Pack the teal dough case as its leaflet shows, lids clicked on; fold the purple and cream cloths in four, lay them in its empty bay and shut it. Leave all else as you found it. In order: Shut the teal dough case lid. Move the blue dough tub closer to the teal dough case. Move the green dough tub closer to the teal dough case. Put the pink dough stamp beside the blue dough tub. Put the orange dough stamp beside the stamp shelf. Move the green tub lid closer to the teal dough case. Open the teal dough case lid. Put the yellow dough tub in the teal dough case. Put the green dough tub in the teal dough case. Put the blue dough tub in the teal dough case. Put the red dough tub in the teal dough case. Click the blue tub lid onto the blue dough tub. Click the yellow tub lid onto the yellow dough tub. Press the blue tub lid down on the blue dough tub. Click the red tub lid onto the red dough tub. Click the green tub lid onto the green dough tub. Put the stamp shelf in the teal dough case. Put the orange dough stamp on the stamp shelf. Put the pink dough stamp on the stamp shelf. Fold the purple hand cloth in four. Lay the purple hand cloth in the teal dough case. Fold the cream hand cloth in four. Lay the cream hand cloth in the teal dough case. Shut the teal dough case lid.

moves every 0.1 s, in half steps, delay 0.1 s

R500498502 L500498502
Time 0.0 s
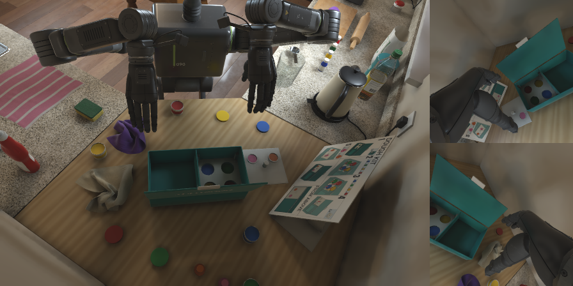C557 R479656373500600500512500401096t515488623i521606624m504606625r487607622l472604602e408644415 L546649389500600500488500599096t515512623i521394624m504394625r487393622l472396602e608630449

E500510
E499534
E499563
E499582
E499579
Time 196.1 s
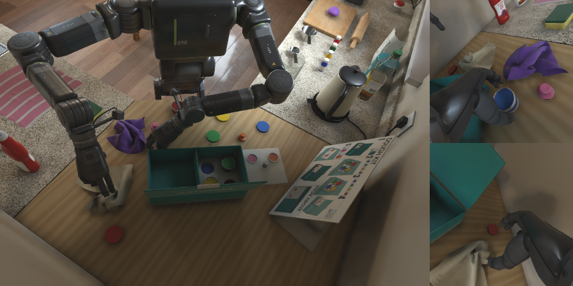C557 R446700341501600500538499407074t515502625i524591626m506591625r490540566l479539560e385659423 L480735398491599515585500553068t515493625i523410626m507411625r490460565l479461559e581674422

Lt500499500i500500499m500501500
Lt500494500i500503500m500503500r500499498l500500499
Lt500501500i500502501m499500500r500500499l501500500
Lm500499500r500500501
Lr500500501
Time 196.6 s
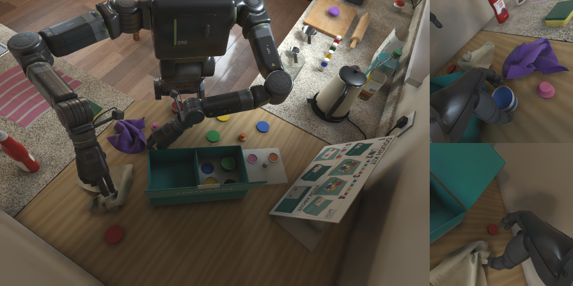C557 R445700341501600499538499407074t515502625i524591626m506591625r490540566l479539560e385659423 L480736398491599514585500553063t515491625i523412625m506413625r490460565l479461559e581675422

L504498502
L506498503
hold
hold
hold
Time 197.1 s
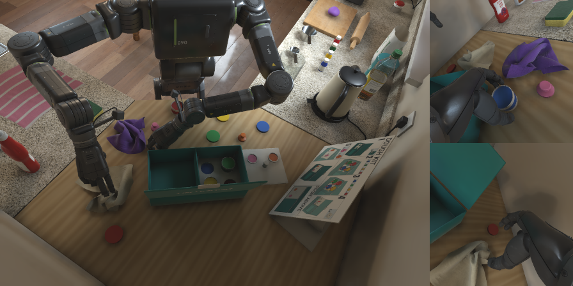C557 R446700341501600500538499407074t515502625i524591626m506591625r490540566l479539560e385659423 L481736398491599514585500553067t515494625i523412626m506412625r490460566l479461560e581675423

Lt500499500m500502500
Lt500497500i500502500m500505500
hold
Lt500497500i500502500m500505500
Lt500497500i500502500m500505500
Lt500497500i500502500m500505500
Lt500497500i500503500m500505500
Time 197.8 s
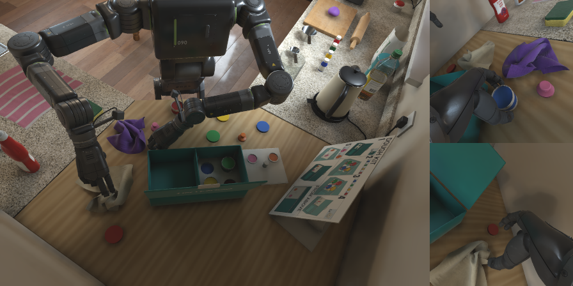C557 R446700341501600500538499407074t515502625i524591626m506591625r490540566l479539560e385659423 L481736398491599514585500553058t515490625i523415626m506419625r490460566l479461560e581675423

Lt500497500m500505500
Lt500496500i500503500m500505500
Li500503500m500505500
Lt500501500i500504500m500501500
Li500505500
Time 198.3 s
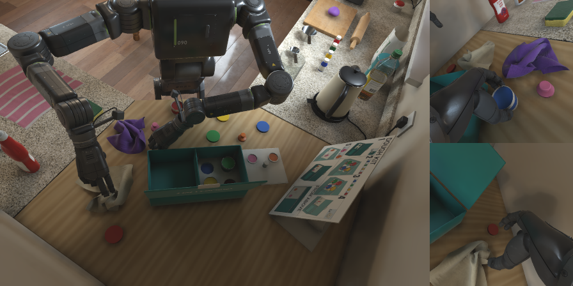C557 R445700341501600500538499407074t515502625i524591626m506591625r490540566l479539560e385659423 L481736398491599514585500553050t515487625i523419626m506426626r490460566l479461560e581675423

L504498502i500506500m500499500
Li500506500
Li500507500
Lt500498499i500502499m500501499
Lt500493499i500503499m500503499r500500499l500500499
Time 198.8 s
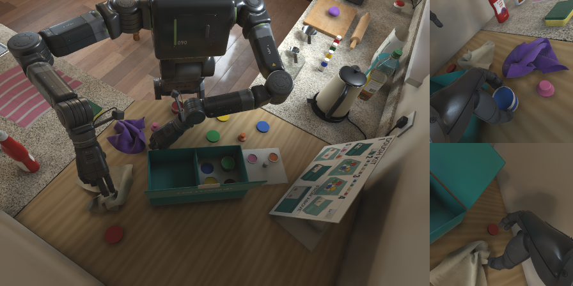C557 R445700341501600499538499407074t515502625i524591626m506591625r490540566l479539560e385659423 L481736398491599514585500553048t515489625i524427626m506425626r490460566l479461560e581675423

Lt500487499i500504499m500505499r500500497l500500497
Lt501487499i499506499m500505499
Li499507499r500500497l501500497
Lt501488499i499509499m500507499r500500497l501499497
hold
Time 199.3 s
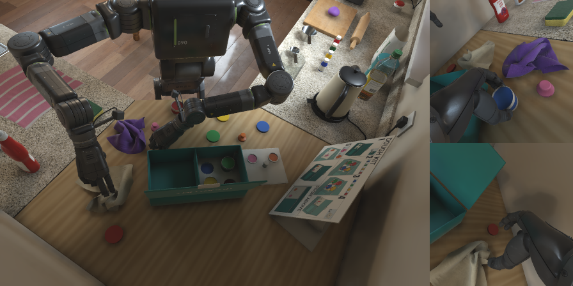C557 R446700341501600500538499407074t515502625i524591626m506591625r490540566l479539560e385659423 L481736398491599514585500553045t515486624i524426626m506427625r490460562l479461556e581675423

Lr500500497l500500498
Li499507498m500505498l500500498
L502492504r500499497l500500498
L502482504
L502464502
L502450500r499499498l500499499
